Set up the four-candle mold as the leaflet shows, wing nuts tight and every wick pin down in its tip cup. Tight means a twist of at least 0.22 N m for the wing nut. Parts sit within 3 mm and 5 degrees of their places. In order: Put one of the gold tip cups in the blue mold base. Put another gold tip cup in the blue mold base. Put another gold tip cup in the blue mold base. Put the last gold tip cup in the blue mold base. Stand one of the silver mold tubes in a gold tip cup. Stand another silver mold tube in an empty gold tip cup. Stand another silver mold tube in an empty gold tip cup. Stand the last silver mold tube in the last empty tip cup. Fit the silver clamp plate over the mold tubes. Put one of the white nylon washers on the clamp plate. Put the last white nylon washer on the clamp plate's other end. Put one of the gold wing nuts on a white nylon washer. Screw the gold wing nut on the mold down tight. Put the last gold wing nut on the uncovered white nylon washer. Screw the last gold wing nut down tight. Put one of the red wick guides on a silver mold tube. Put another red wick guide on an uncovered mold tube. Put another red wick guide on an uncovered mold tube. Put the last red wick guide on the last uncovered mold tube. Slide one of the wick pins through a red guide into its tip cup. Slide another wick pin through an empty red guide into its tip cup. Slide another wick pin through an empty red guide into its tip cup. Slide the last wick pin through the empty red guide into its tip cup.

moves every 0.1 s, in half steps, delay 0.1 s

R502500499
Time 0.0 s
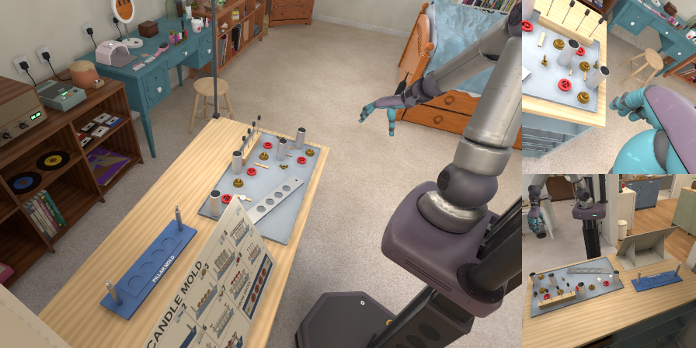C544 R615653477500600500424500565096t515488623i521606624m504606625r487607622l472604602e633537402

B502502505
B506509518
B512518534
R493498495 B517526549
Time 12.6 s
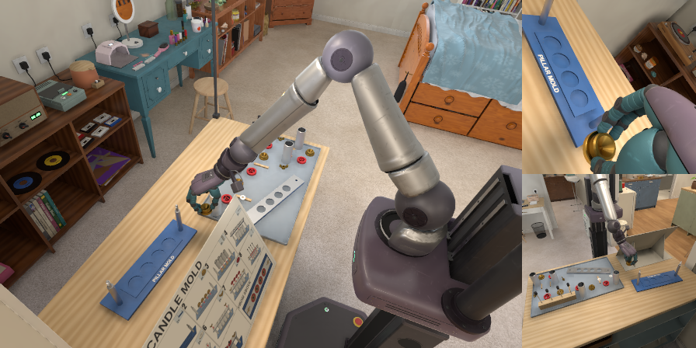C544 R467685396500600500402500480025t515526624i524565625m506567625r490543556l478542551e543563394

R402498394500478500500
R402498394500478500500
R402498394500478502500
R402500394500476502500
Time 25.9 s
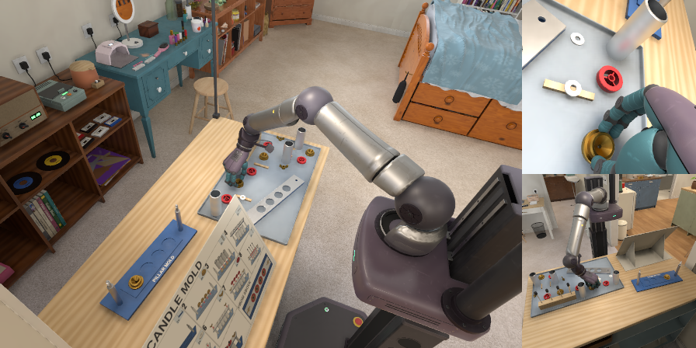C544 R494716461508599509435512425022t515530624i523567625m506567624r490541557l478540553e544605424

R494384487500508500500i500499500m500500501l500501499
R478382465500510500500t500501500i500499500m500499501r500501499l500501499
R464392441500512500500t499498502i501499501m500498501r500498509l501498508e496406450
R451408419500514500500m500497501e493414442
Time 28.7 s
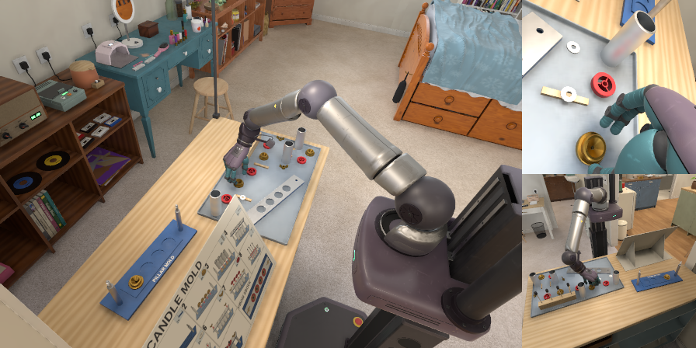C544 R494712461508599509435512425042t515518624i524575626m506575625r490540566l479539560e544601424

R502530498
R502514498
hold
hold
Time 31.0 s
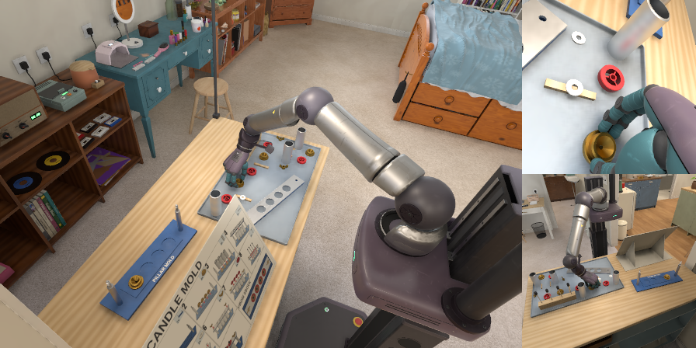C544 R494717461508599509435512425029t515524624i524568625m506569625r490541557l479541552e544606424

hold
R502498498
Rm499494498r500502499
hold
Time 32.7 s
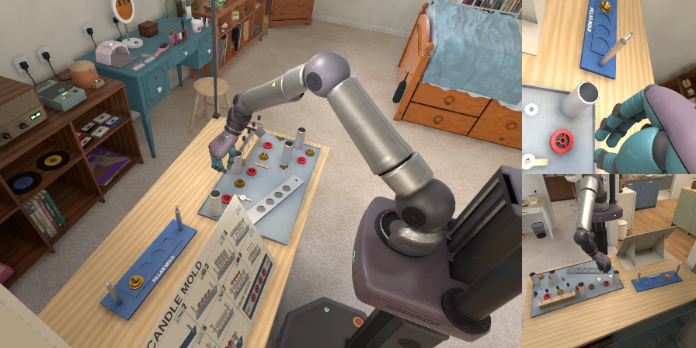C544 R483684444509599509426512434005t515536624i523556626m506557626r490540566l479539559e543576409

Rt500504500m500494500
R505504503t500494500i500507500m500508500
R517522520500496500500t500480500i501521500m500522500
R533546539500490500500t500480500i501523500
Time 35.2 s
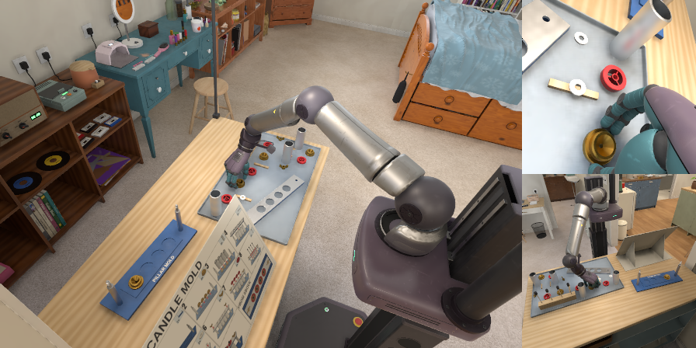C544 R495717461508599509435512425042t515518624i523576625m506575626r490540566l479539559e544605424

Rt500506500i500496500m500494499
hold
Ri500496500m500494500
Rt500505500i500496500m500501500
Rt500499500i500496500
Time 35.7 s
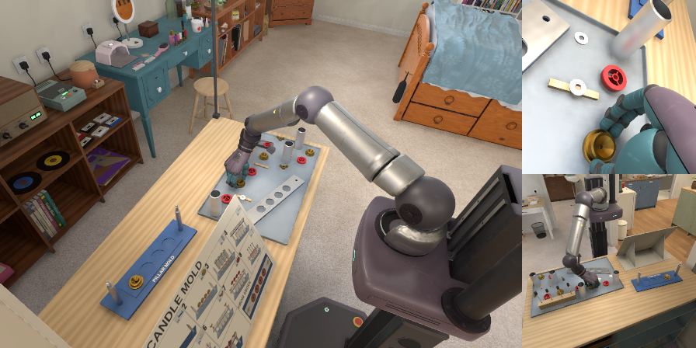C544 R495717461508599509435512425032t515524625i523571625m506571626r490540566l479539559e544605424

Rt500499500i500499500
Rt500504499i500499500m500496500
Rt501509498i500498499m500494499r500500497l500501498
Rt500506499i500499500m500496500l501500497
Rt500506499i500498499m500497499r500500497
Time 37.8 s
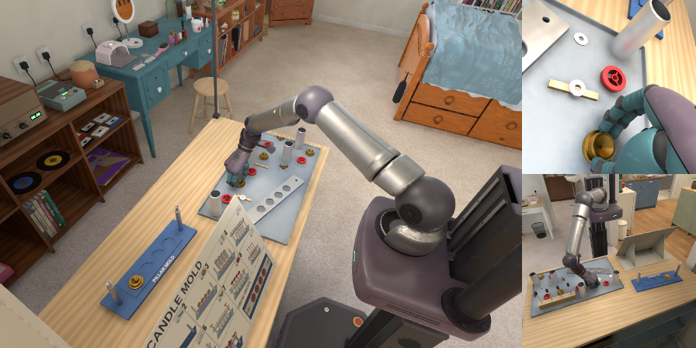C544 R495717461508599509435512425028t515525624i524568625m507570625r490542556l478542551e544605424

hold
Ri500499500
hold
hold
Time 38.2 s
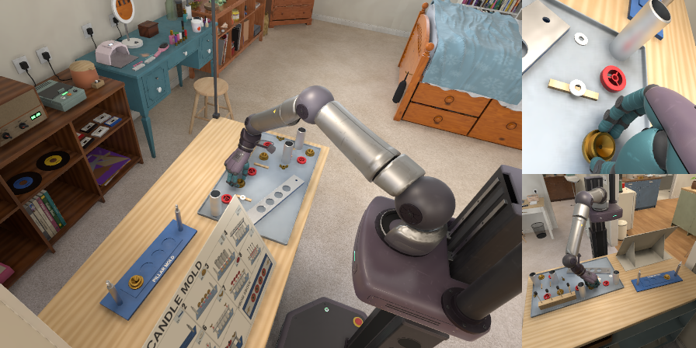C544 R495717461508599509435512425028t516525624i524568625m506570625r490543556l478542551e544605424

hold
R502496498
hold
hold
hold
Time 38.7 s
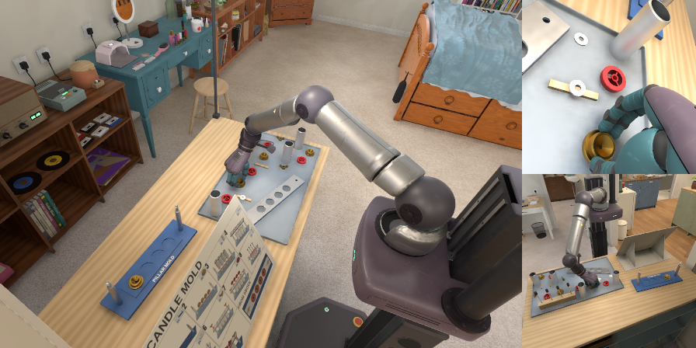C544 R495717461508599509435512425028t516526624i524568625m506570625r490543556l478542551e544605424

Rt499507498l500500501
hold
hold
R500466498
R500434498500502500500
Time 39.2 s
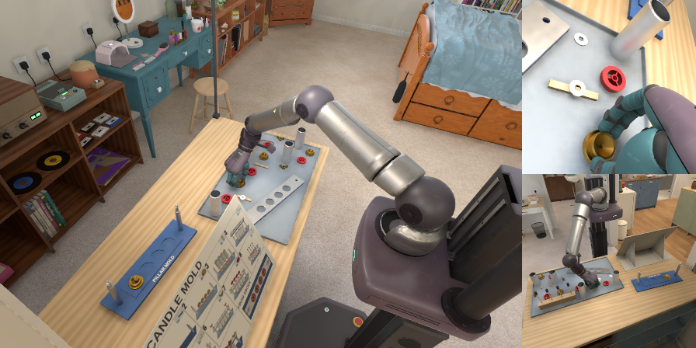C544 R495717461508599509435512425028t515526624i524568625m506570626r490543556l478542551e544604424

R497398494500504500500t500506499i499497499e509422482
R496384486500508500500t501502500i500499500m501500501l501499500e512410476
R480382465500510500500t500498502i500497501m501499502r500497510l501497508e506404463
R464392441500514500500t500499502m501498502e498406448
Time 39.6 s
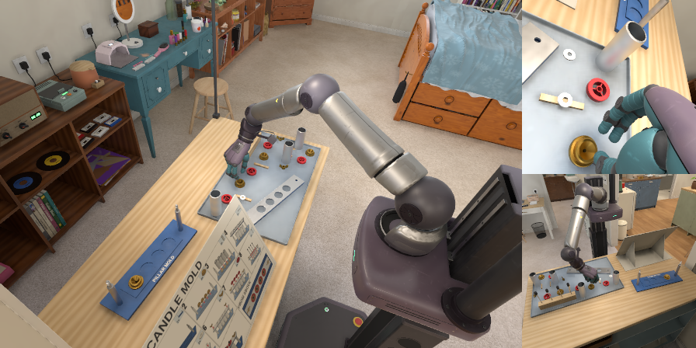C544 R495703460508599509433512426017t515532623i523566625m506564624r490543556l478542551e545593422

R449408419500514500500t500501501i500496500m500496500e486416437
R439422406500514500500t500504500i500494500m500494500e483426432
R452446425500510500500t500505500i500494500m500494500e486448448
R472470454t500504500i500495500m500495500e493472471
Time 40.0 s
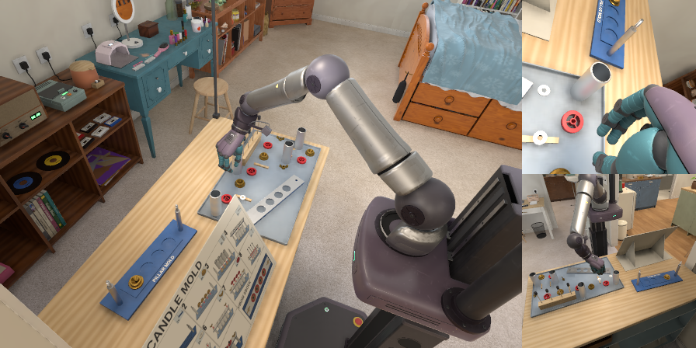C544 R487687449508599509428512432014t515533624i524562625m506561625r490540566l479539559e544578412

Rt500504500i500494500m500494500
Rt500505500i500494500m500494500
Ri500494500m500495500
R504502501t500495500i500503500m500508500
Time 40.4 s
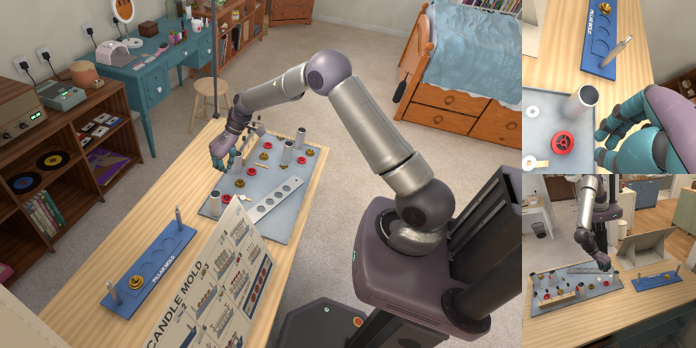C544 R484684443509599509426512433001t515538624i524555626m507553626r490540566l479539559e543575408

R512514512498494502500t500481500i500520500m500522500
R522530527497488505500t500479500
R533548543493482507500i500517500m500515500
R541562556491478507500i500507499
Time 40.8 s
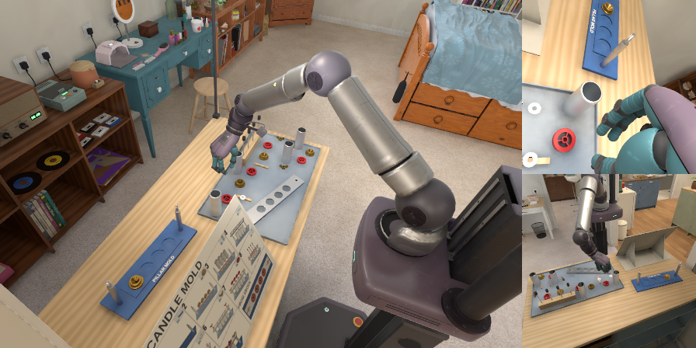C544 R485686445508599508428511431029t515525625i524568626m507569626r490540566l479539559e544577410

R546568564491474507500
R546570564491474507500
R541562556491476507500
R535552545493480505500
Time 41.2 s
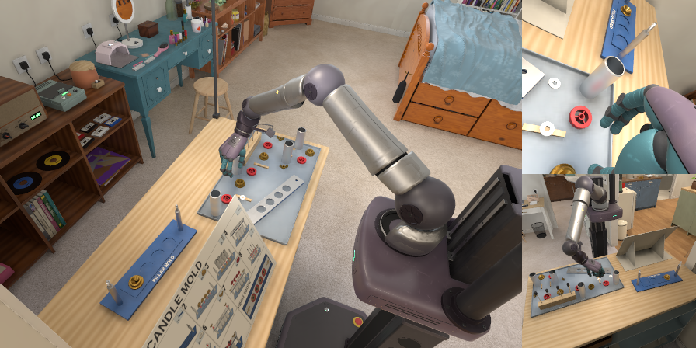C544 R491696455503600504438504422042t515518625i524575625m507575626r490540566l479539559e546590421

R522532527
R512516512498494502500
hold
hold
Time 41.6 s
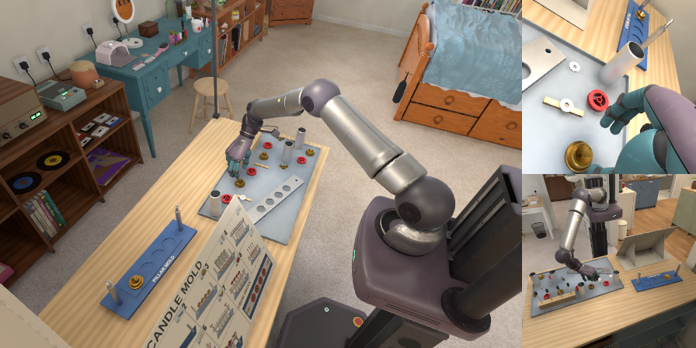C544 R495703461500600500445500417042t515518625i524575625m507576626r490540566l479539559e547601426

hold
R502516500
R502536500e502534510
R502554498e502548514
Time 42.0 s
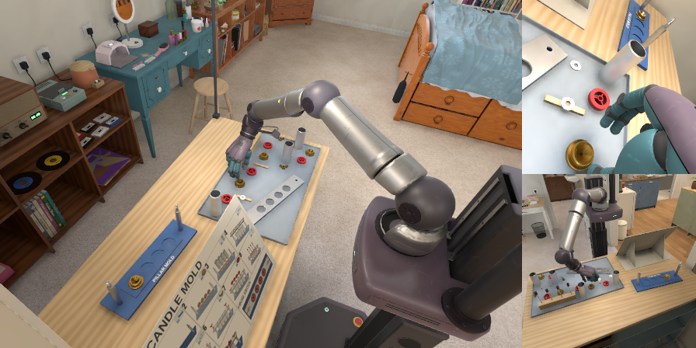C544 R496706461500600500445500416042t515518625i524575625m507576626r490540566l479539559e547603427

R502560498
R502556498
R502548498
R502530498
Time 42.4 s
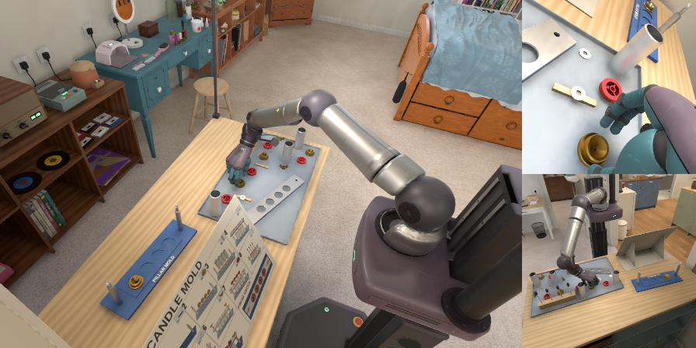C544 R496714461500600500445500416042t515518625i524575625m507576626r490540566l479539559e548609428

hold
hold
R502500498
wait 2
Rt500506500i500496500m500494500
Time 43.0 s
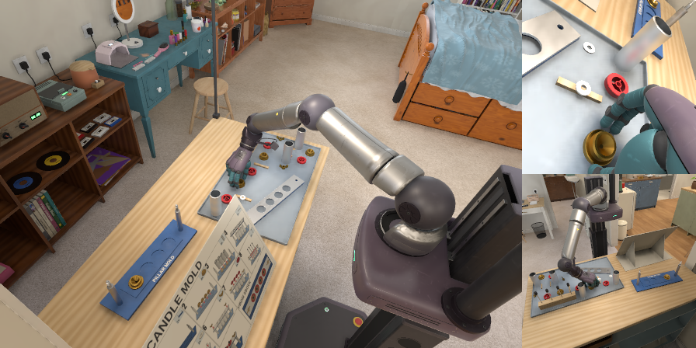C544 R496717461500600500445500416042t515518625i524575625m507576626r490540566l479539559e547613428

hold
Rt500506500i500496501m500494500
Rt500505500i500496501m500494500
Rt500504500i500495500m500499499
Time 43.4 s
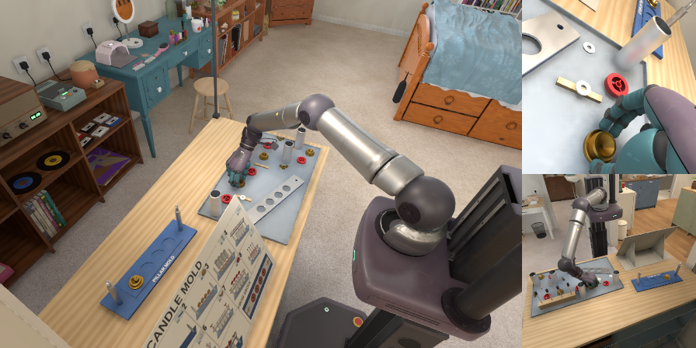C544 R496717461500600500445500416031t515524625i524571626m507570626r490540566l479539559e547613428

Rt500499500i500493499
Ri500492499
Rt500505498i500497499m499496499r500500499
Rt501512497i499498499m499494499r500500497l500500498
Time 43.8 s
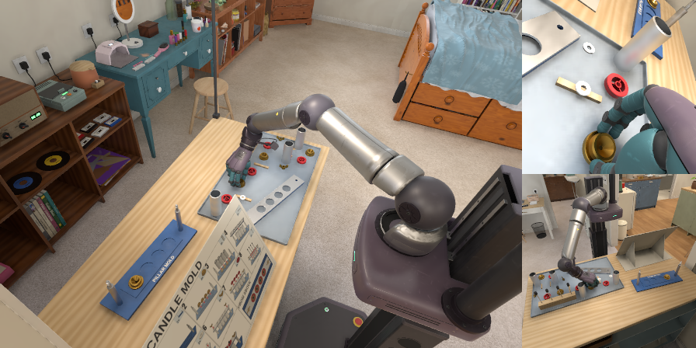C544 R496717461500600500445500416029t515523625i524565626m507569625r490540566l479539559e547613428

Rt501509499m500496500l501500497
Rt501508499i499499500r500500497
Rt501508499i500498500m500495499r500500497l501501497
Rt501510498i500497499r500500497
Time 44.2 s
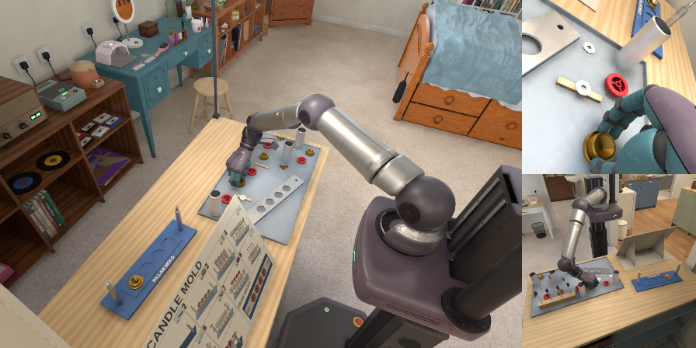C544 R496717461500600500445500417027t515525624i524566626m506568626r490540562l479539556e547613428

Rt501511498i499496499m500494498r500500497l500500498
Ri499496499r500501497l500500498
Rl500501498
R502494498t501513497m500493497r500501497l500501498
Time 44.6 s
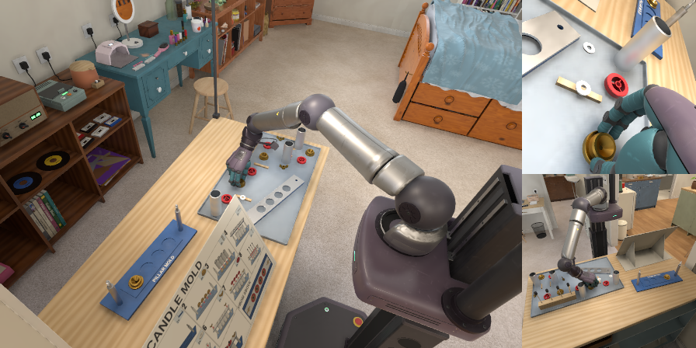C544 R496717461500600500445500416027t515525625i524566625m506568626r490540559l479540554e547613428

R502470498l500501498
R500438498500502500500r500501498
R497402494500506500500t501512497i499495499m500492497l500501499
R494380485500510500500
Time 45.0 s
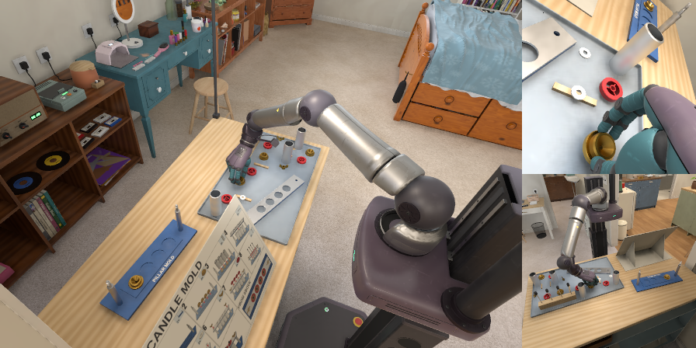C544 R495709461500600500444500417025t515526624i524566625m507567625r490542557l478541551e548606427

R480378463500514500500r499501499e503386467
R464388441500516500500e499390458
R449406419500518500500e494400448
R438420404500518500500
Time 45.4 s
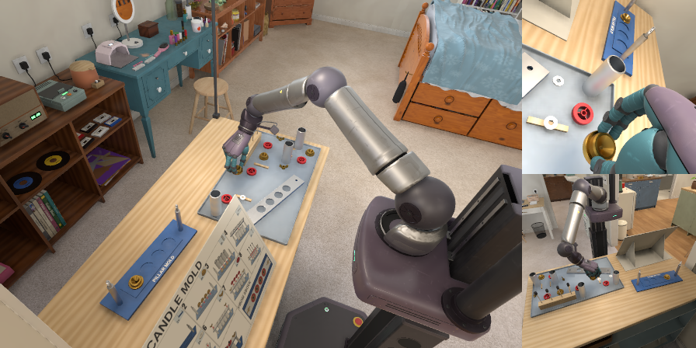C544 R492693455500600500438500421025t515526624i523566626m507567625r490542556l478542551e548591423

R435432397500518500500
R433438393500518500500
R433444393500518500500
R430450392498518500500e484448436
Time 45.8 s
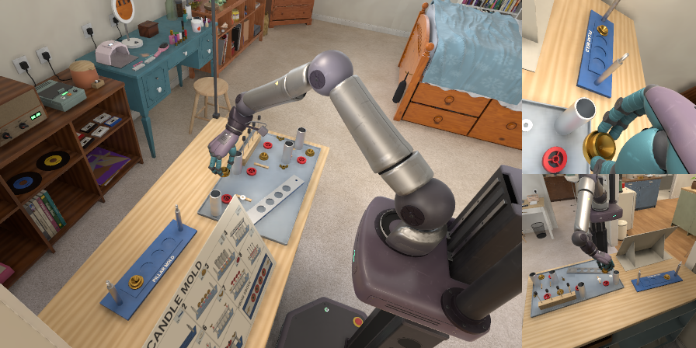C544 R480682439500600500430500428025t515526624i523566626m507567625r489542556l478542551e545577412

R430458390498518500500e484456438
R428468388500518500500e482464438
R427478386500518500500e476474437
R427490384500518500500e472484438
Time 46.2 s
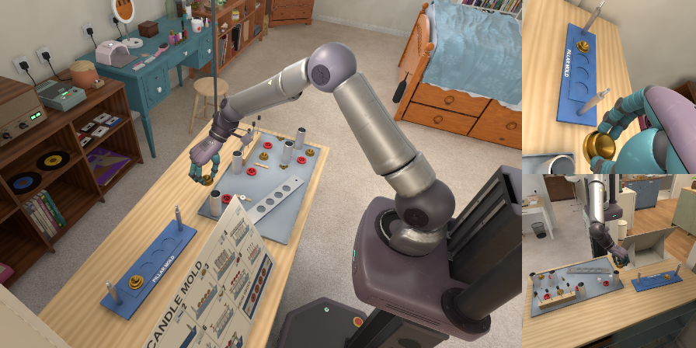C544 R468675420500600500423500436025t515526624i523566626m507567625r489542556l478542551e542569401

R427502384500518500500e466494441
R427514386500520502500e463504443
R428526388500518502500e459514444
R430536390500518502500e455524446
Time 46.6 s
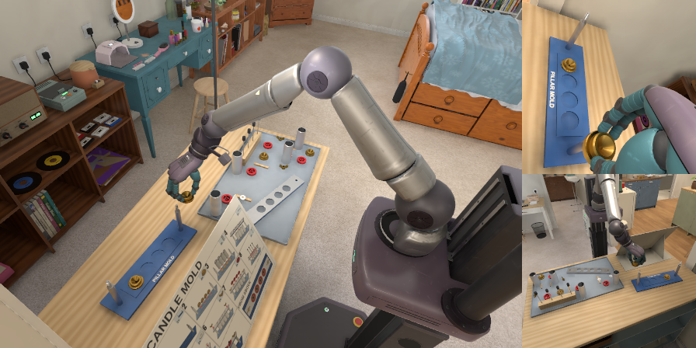C544 R456676401500600500417500445025t515526624i523566626m507567625r489542556l478542551e537567391

R430544392500518500500e451532445
R433550393500518500500e449538443
R435556395500518502500e448546441
R435562399500518502500e448554439
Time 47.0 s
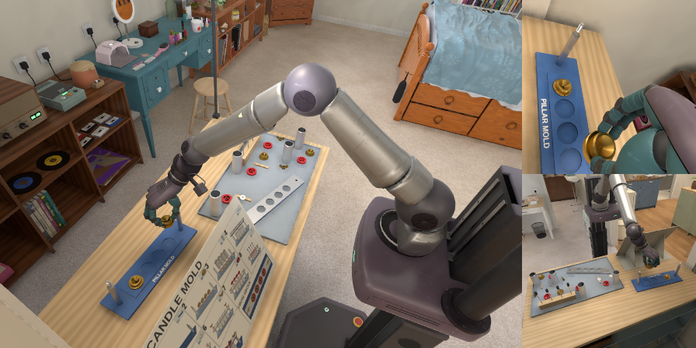C544 R444684383501600500411501454025t516526624i523566626m507567625r489542556l478542551e529571382

R441572406500518502500e448566441
R448582417500518502500e449574447
R462588441500516502500e458576464
R478582463500512502500e467570483
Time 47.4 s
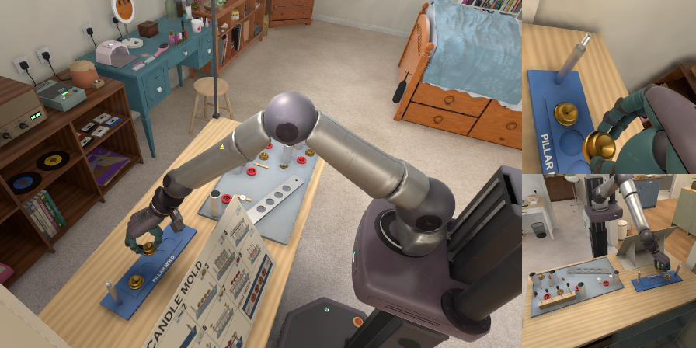C544 R433697368500600500407500463025t516526624i523566626m507567625r489542556l478542551e521581372

R492556485e479548497
R499528494e490526502
Re496510503
hold
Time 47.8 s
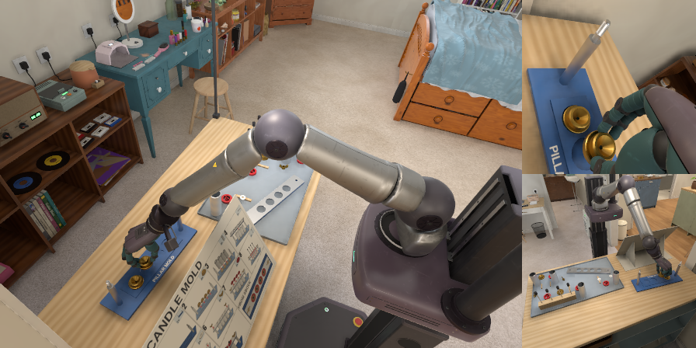C544 R431706364500600500406500467025t516526624i523566626m507567625r489542556l478542551e517590370

R502498502
hold
R502508502t499512497i500495499m499492497r500501500
R503524504
R503536504
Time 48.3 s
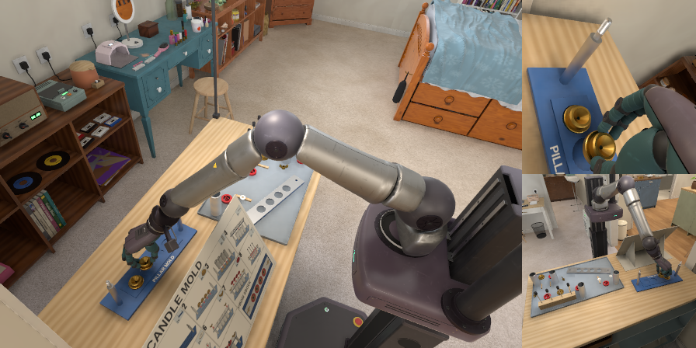C544 R431707364500600500406500467025t515526624i524566626m506567625r490543556l478542551e517590370

R503538504
R502530502
R504524499
R502516500
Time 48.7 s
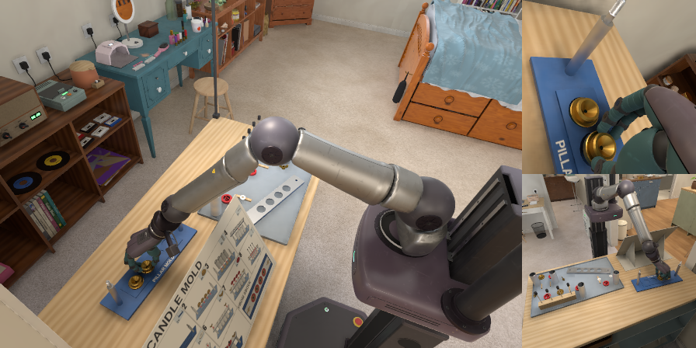C544 R431713365500600500406500467025t515526624i524566626m506567625r490543556l478542551e515595372

R502508502
hold
Rt501512497
hold
hold
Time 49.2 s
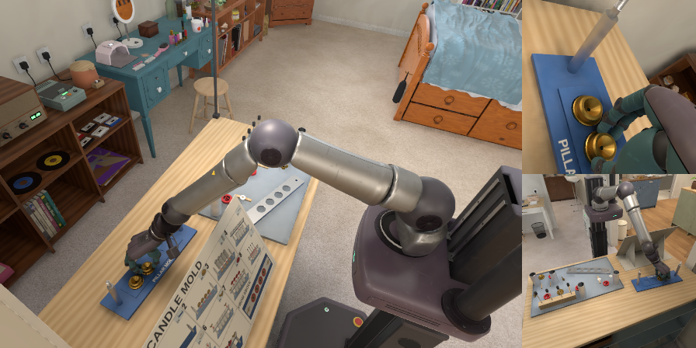C544 R431715365500600500406500467025t515526624i524566626m506567625r490543556l478542551e515597372

Rt500506499i500498500m500496499
Rt499500500i500500501m500500501
Rt500498500i500502500m500502500
Rt500496500i500504500m500505500
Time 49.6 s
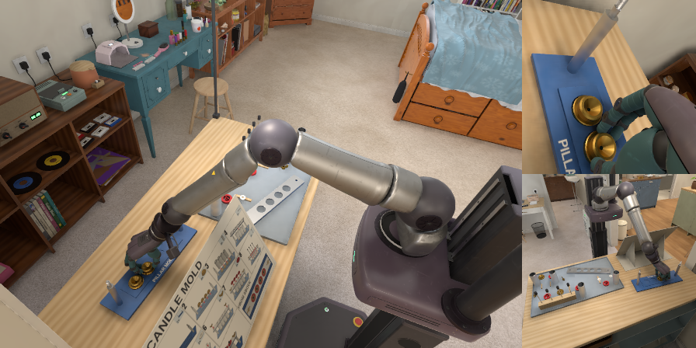C544 R431715365499600500406499467027t515525625i524566626m506567625r490543556l478542551e515597372

Rt500495500i500508499m500507500r500499502l500499501
Rr500500504l500500503
Rt500498500i499504500m500502501r500499504l500499504
Rl501497504
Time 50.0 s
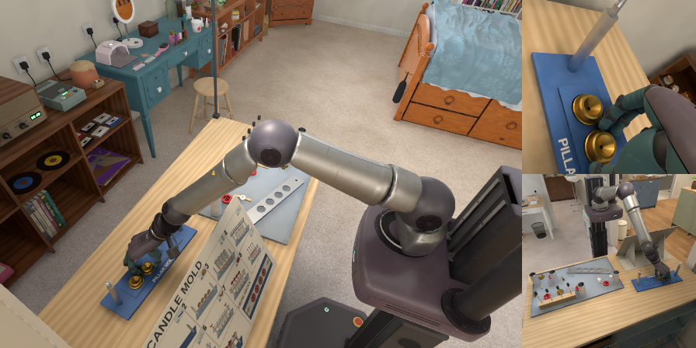C544 R431715365500600500406500467038t514520625i524573625m506574625r490542558l478541552e515597372

Ri500499500m500499500r500497504l501498505
Rr500498504
Rr500499505
Rr500500502l501500502
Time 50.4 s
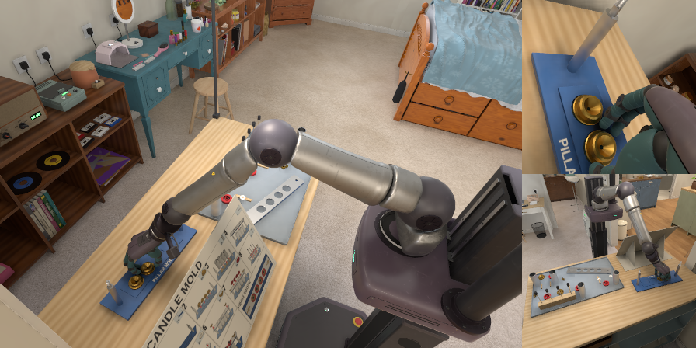C544 R431715365500600500406500467038t514520625i524573626m506573625r490540563l478539558e515597372

Rr500500502
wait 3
R504500501
R505500503e501502504
Re501502504
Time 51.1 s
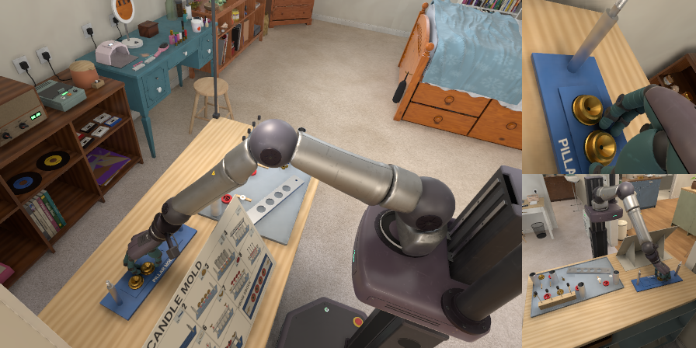C544 R431715365500600500406500467038t514520625i524573625m506573625r490540566l479539560e515597372

hold
hold
hold
R502466502t501498500i500502500m500502500
R502430502e513450480
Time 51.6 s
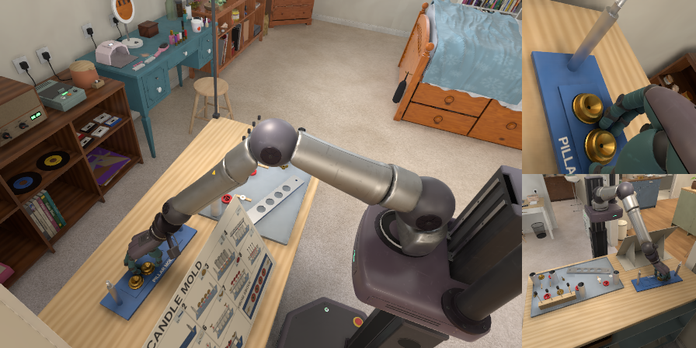C544 R431715365500600500406500467038t514520625i524573625m506573625r490540566l479539560e515597373

R502392502e521422468
R509374505e531410465
R521370519e539404478
R541380540e549406500
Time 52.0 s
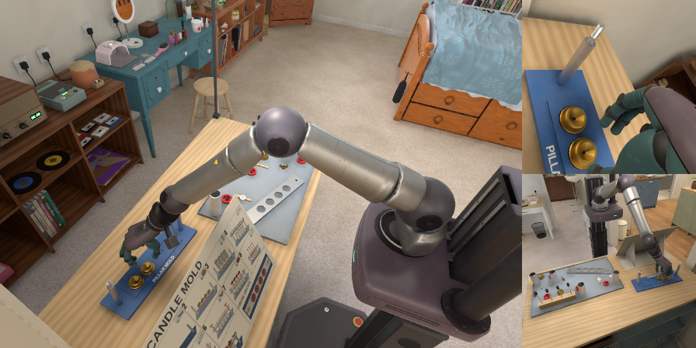C544 R431701365499600500406499467042t515518625i524575626m506575625r490540566l479539560e518586369

R564408569e554416532
R583438588e557428556
R594466598500500498500e556446572
R599484602e557458580
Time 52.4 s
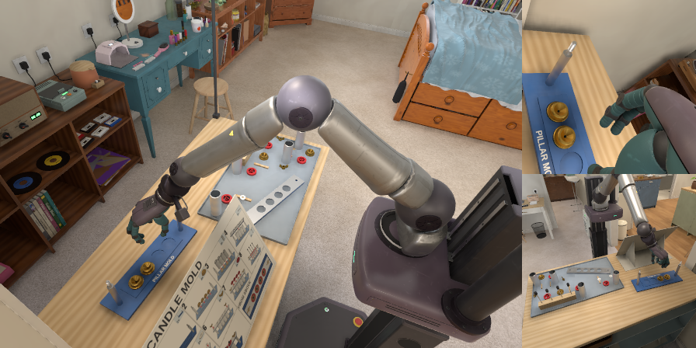C544 R440685374499600500406499467042t515518625i524575626m506575625r490540566l479539560e527571373

R601494603
R602498605
R602498605
R602500605e558482570
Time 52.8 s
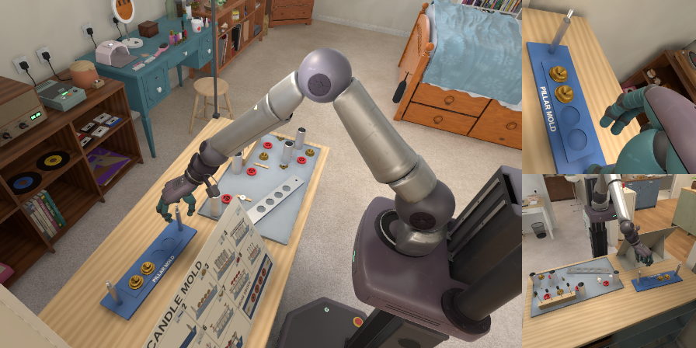C544 R458683394500600500406500467042t515518625i524575626m506575625r490540566l479539560e539564389

R602498605
R602500605
R602500605
R602500605500502500500e552494550
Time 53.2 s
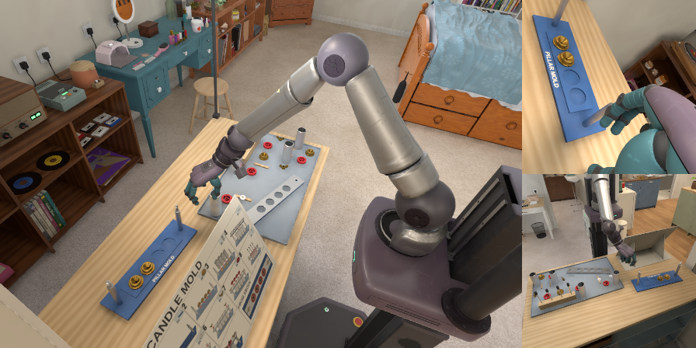C544 R472683409500600500406500467042t515518625i524575626m506575625r490540566l479539560e546562397

R601500603500506500500e554494548
R601500603500512500500e554496544
R601500603500520500500e551496539
R600500606500528500500e550496535
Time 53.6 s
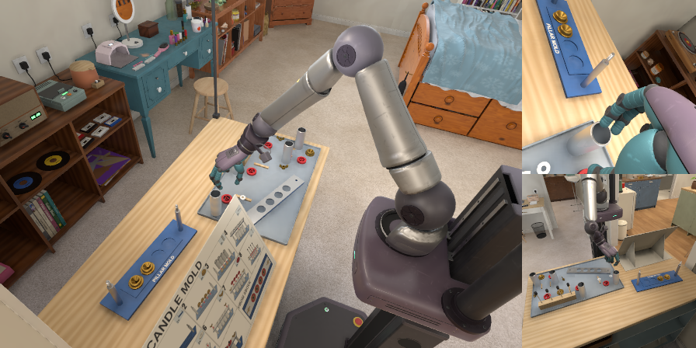C544 R489683427500600500405500470042t515518625i524575626m506575625r490540566l479539560e555561406

R599500604500536500500e549494531
R597500600500542500500e549494527
R592498593500546498500e546494521
R584498586500548498500
